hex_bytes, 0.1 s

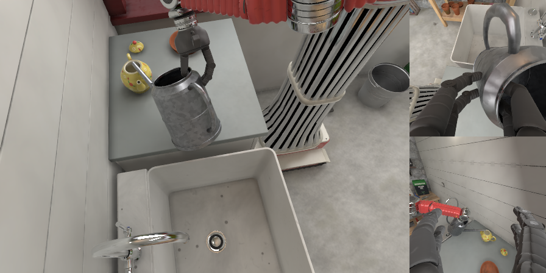R 35 152 857, -61 24 -75, -79 -7 61, 126, tips 18 -74 147, 18 74 147, -18 74 147, -18 -74 147. L -26 569 461, 24 82 -52, -94 8 -32, 0, tips 18 15 145, 18 2 143, -18 -1 144, -18 11 142. Camera 1713, -3 90 44, 100 4 0

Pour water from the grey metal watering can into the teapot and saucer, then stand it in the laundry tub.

80080080080080080000080080080080080080080080080080080080080F80A8077E881C7E9FFF80C8047F78007F780C8007FF80D800800800
